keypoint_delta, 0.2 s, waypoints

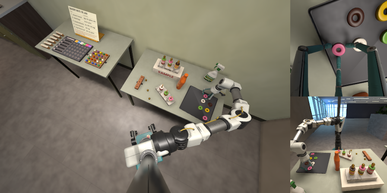R 677 1018 405, 0 100 -1, -98 0 -21, 50, tips 0 -31 199, 27 16 199, -27 16 199. Base. Camera 1039, -1 93 37, 100 1 0

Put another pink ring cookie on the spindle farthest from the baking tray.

R500503499493500499508500502t500504500i496498500m504498500 B500500500
